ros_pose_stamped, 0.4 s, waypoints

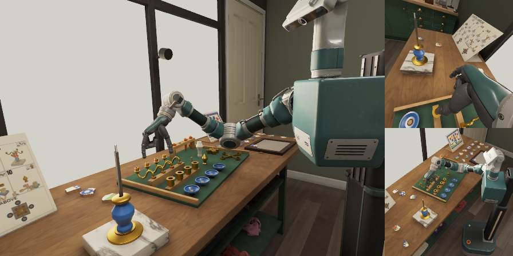R 570 -64 171, -21 28 -94, 81 59 -1, 58, tips 15 -3 124, 15 96 125, 6 43 74, -10 40 66, -21 39 60. Base. Camera 306 639 399, 18 -97 -19, -98 -18 -4
pose: {position: {x: 0.5698, y: -0.0640, z: 0.1708}, orientation: {x: -0.447, y: -0.876, z: -0.079, w: 0.162}}
gripper: {position: 0.0578}
thumb: {thumb_x: 0.0148, thumb_y: -0.0030, thumb_z: 0.1242}
index: {index_x: 0.0147, index_y: 0.0962, index_z: 0.1251}
middle: {middle_x: 0.0064, middle_y: 0.0433, middle_z: 0.0737}
ring: {ring_x: -0.0099, ring_y: 0.0400, ring_z: 0.0664}
little: {little_x: -0.0209, little_y: 0.0387, little_z: 0.0599}
base: {forward: 0.0000, left: 0.0000, turn_left: 0.000}

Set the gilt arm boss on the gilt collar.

pose: {position: {x: 0.5401, y: -0.2081, z: 0.1807}, orientation: {x: -0.480, y: -0.859, z: -0.085, w: 0.158}}
gripper: {position: 0.0573}
thumb: {thumb_x: 0.0149, thumb_y: -0.0030, thumb_z: 0.1242}
index: {index_x: 0.0148, index_y: 0.0961, index_z: 0.1249}
middle: {middle_x: 0.0064, middle_y: 0.0433, middle_z: 0.0738}
ring: {ring_x: -0.0099, ring_y: 0.0401, ring_z: 0.0663}
little: {little_x: -0.0207, little_y: 0.0386, little_z: 0.0600}
